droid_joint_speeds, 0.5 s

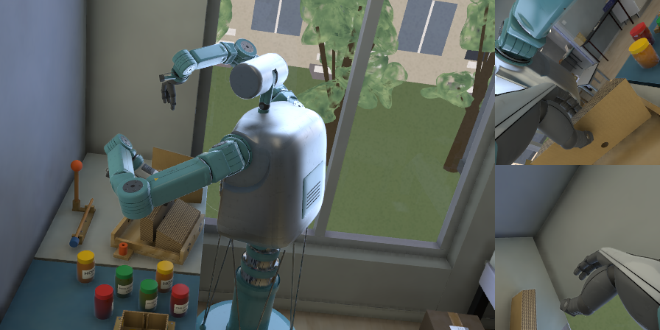R joints 132 12 -98 93 89 -104 108, 507 -62 1110, -5 -4 -100, 82 -57 -2, 53, tips 15 13 125, 21 81 125, 4 81 125. L joints 66 64 -59 114 126 -111 -110, 292 277 924, -20 -17 -97, 94 23 -23, 40, tips 15 -18 124, 21 -73 125, 4 -73 125. Torso joints 250. Base. Camera -603 1607 1941, 36 -81 -46, -87 -47 14

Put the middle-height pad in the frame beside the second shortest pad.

[0.00, 0.00, 0.00, 0.00, 0.00, 0.00, 0.00, 0.45, 0.000, 0.000, 0.000, 0.000, 0.000, 0.000, 0.000, 0.000, 0.000, -0.09, 0.04, -0.03, 0.05, -0.10, 0.06, -0.04, 0.73, 0.000, 0.000, 0.000, 0.000, 0.000, 0.000, 0.000, 0.000, 0.000, 0.000, 0.000, 0.000, 0.000]
